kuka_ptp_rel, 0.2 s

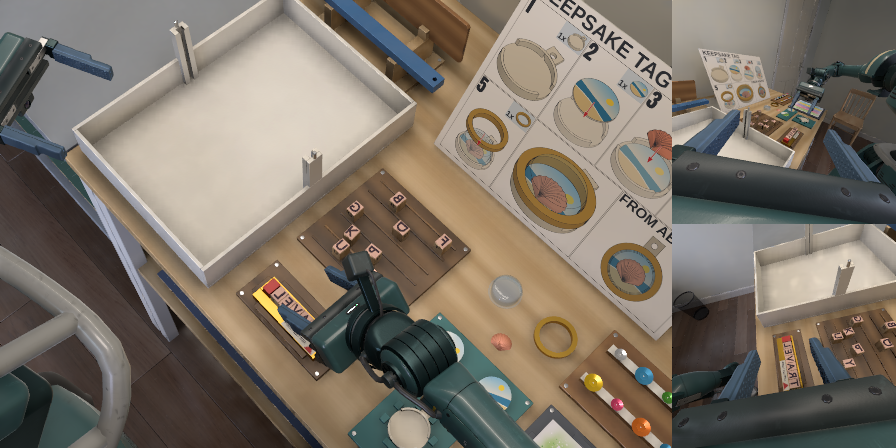R joints 43 83 -58 137 -99 34 -7, 376 -170 141, 42 66 -63, 84 -54 0, 65. L joints 41 38 -23 83 -50 83 -69, 490 149 244, -9 -99 -7, -100 9 -1, 110. Torso joints 385. Base. Camera 10 -278 1092, 44 10 -89, 26 -97 2

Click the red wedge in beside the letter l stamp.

R: PTP_REL {A1 -1.62, A2 4.72, A3 -0.61, A4 0.61, A5 5.97, A6 -4.49, A7 -6.70}
